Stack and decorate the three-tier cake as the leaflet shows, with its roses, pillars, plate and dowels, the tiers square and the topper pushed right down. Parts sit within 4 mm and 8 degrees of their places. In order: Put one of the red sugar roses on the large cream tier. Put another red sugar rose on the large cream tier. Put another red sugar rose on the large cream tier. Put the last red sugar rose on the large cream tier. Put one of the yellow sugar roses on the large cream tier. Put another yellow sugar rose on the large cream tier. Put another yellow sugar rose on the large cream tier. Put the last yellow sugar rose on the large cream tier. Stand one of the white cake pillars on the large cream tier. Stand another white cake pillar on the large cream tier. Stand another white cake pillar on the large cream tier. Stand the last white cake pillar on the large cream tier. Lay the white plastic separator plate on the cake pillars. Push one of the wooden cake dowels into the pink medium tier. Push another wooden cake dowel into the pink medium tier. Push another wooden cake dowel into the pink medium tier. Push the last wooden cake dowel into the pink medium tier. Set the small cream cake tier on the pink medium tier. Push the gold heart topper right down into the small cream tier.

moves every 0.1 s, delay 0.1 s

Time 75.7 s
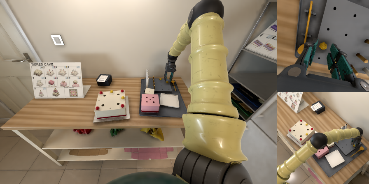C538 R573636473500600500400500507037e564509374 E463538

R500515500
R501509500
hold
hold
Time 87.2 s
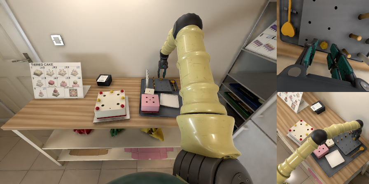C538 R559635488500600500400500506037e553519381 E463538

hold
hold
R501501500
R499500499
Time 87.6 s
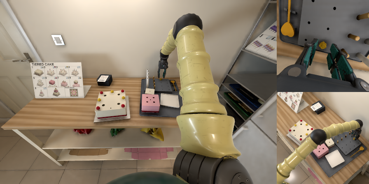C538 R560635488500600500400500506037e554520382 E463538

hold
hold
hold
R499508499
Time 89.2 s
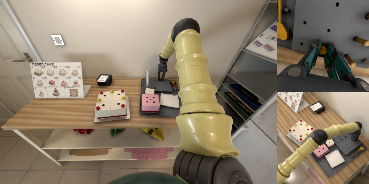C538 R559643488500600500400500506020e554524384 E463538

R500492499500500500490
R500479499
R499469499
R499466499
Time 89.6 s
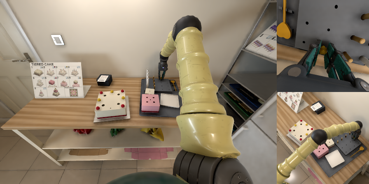C538 R559637488500600500400500506020e554521383 E463538

R499474500
R500488500
hold
hold
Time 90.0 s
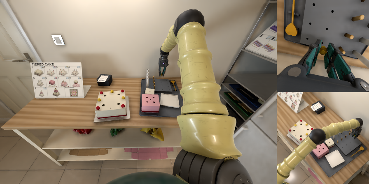C538 R559629488500600500400500506020e554516381 E463538

hold
hold
hold
R499498499
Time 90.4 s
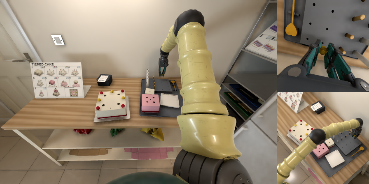C538 R559629488500600500400500506020e554517381 E463538

hold
hold
hold
hold
R494490492
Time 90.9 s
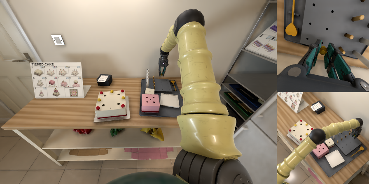C538 R559629488500600500400500506020e554516380 E463538

R486480484
R478470476
R472467469
R467468465
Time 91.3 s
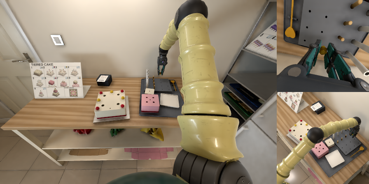C538 R553622481500600500400500506020e550507374 E463538

R465471463
R466476463
R467480463
R468486464499501501500
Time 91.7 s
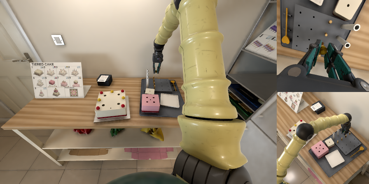C538 R538608465501600501400501506020e542488360 E463538

R466488462
R463487460
R462488459e483479472
R463492460e484481473
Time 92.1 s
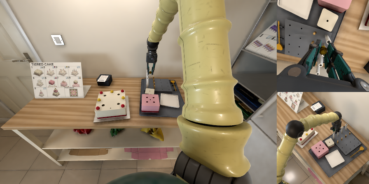C538 R525604450500600501400500506020e536479349 E463538

R464495461
R463496460
R462497459
R463498460
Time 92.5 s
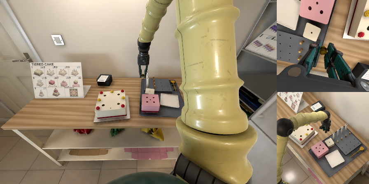C538 R508601432500600500400500506020e527471337 E463538

R464500461
R464502461
R463503460
R463504460
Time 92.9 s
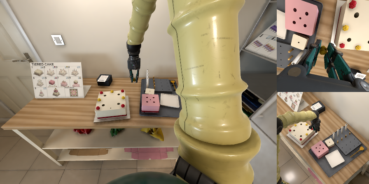C538 R493601415500600500400500506020e518466325 E463538

R463505460
R464507461
R464509461
R464511461
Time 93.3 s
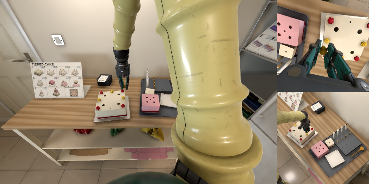C538 R476604397500600500400500506020e508464315 E463538

R465513462
R467516464
R471519468
R480520478
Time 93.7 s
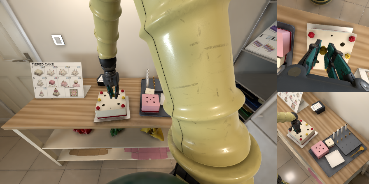C538 R461610380501600500400501506020e497464306 E463538

R489517489
R496510496
hold
hold
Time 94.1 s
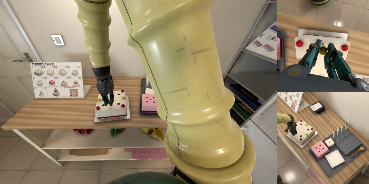C538 R455617374500600500400500506020e492467306 E463538

R500500500
hold
hold
R500500500
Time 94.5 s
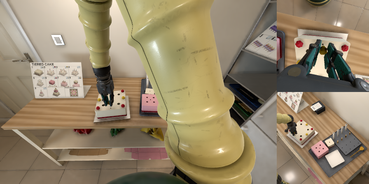C538 R455617374500600500400500506020e492467306 E463538

R501501501
hold
hold
hold
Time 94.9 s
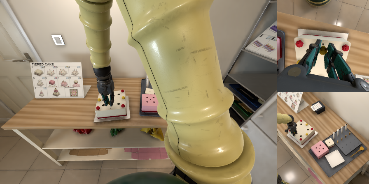C538 R456618374500600500400500506020e492467307 E463538

R499505499
R499510499
R499513500
R500513500
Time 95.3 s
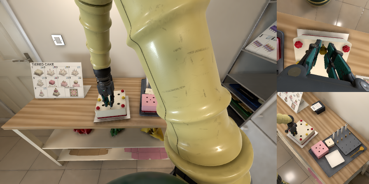C538 R455620374500600500400500506020e491468308 E463538

R500514500
R500515500501500500517
R500510500
R500503500500500500500
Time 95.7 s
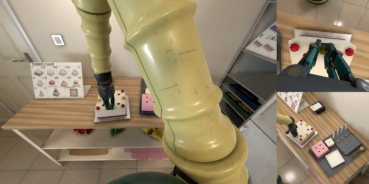C538 R455626374500600500400500506021e489471312 E463538

hold
hold
hold
R500488500
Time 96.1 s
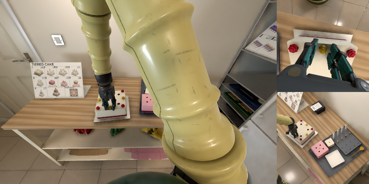C538 R455627374500600500400500506037e488471313 E463538

R502476503
R508468512
R514468523
R519472533
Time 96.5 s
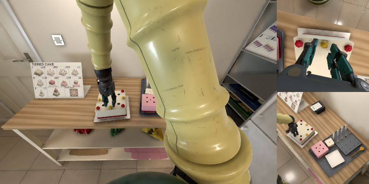C538 R457618377500600500400500506037e493467309 E463538

R523478539
R525482542
R526485544
R527489544
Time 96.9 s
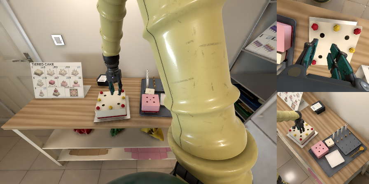C538 R466608393500600500400500506037e502466314 E463538

R527491544
R526492545
R526493545
R527496545
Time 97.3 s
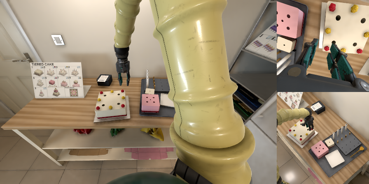C538 R478603413500600499400500506037e510468326 E463538

R527497545
R527497545
R527498545
R527499544
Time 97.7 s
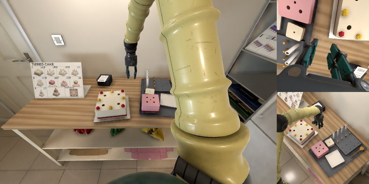C538 R490601433500600499400500506037e516474338 E463538

R526500545
R527501545
R527502545
R526503545
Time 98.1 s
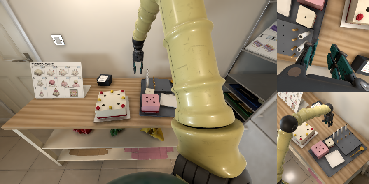C538 R503601453500600499400500506037e523482351 E463538

R526505545
R526506544
R526508544
R525512541501499500500
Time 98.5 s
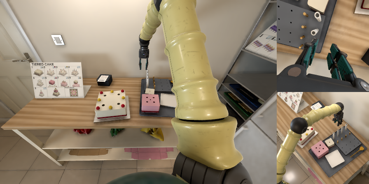C538 R514603473500600499400500507037e529495365 E463538

R522515536
R514516525
R506515512
R501508503
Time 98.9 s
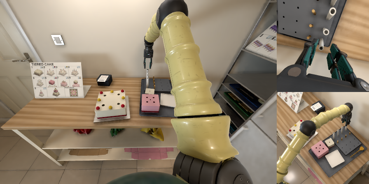C538 R524609488500600499400500506037e534509376 E463538

hold
hold
hold
hold
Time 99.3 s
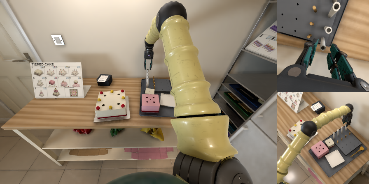C538 R525612489500600500400500506037e534511377 E463538

hold
R499498499
R498498498
hold
hold
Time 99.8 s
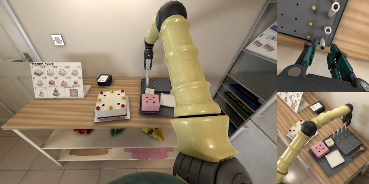C538 R524611489500600500400500506037e534510377 E463538

hold
R501512501
R501524502
R501527502
R500521500
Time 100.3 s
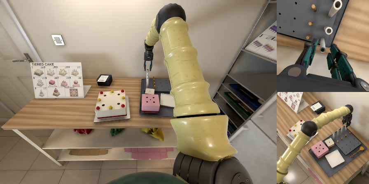C538 R524617490500600500400500506037e534513379 E463538

R500510498
hold
R500499499
R500500500500500500463
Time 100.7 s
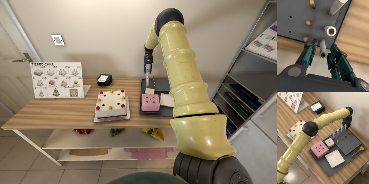C538 R525622490500600500400500506037e533515380 E463538

hold
hold
hold
R500497499
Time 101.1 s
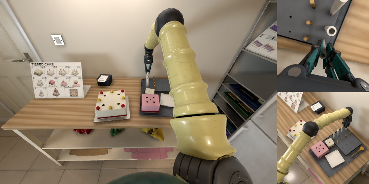C538 R525623490500600500400500506013e533516380 E463538

R500486499
R499474500
R499467499
R499469499
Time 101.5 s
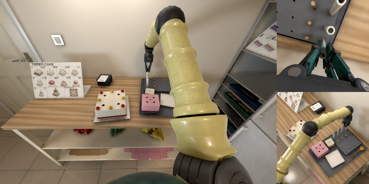C538 R525617490500600500400500506012e534513379 E463538

R499481499
hold
hold
R500500500
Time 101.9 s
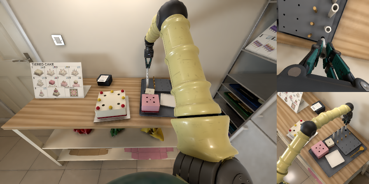C538 R525609490500600500400500506012e534510377 E463538

hold
hold
R500499499
hold
hold
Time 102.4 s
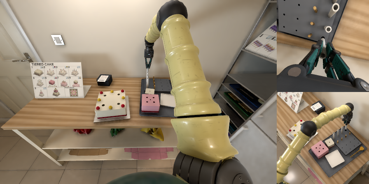C538 R525609490500600500400500506012e534510377 E463538

hold
R498487498
R495474495
R486465486
R477463478
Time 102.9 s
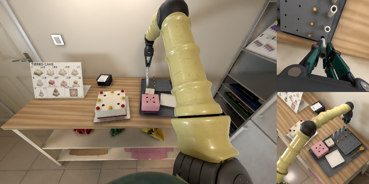C538 R524604489500600500400500506012e534507375 E463538

R470467471
R467475467
R465481466
R463486465
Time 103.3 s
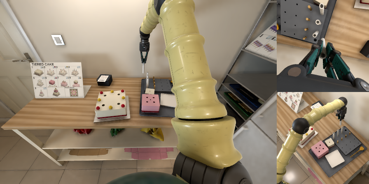C538 R512590478500600501400500506012e529494364 E463538

R462489463
R462492463
R462494463
R462496464
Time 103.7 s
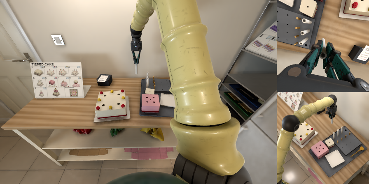C538 R496586462500600500400500506012e520484352 E463538

R462498463
R461498463
R461500463
R462501463
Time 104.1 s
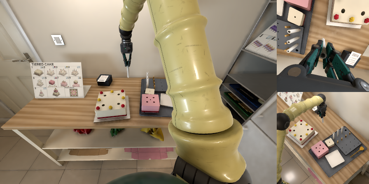C538 R479585446500600500400500506012e511477341 E463538

R462503463
R462504464
R462506464
R462507464
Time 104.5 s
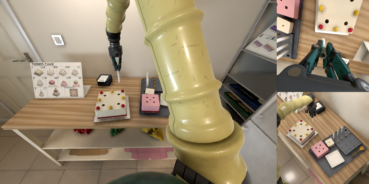C538 R462586430500600500400500506012e502473330 E463538

R463509464
R464510465
R468513468
R473515473
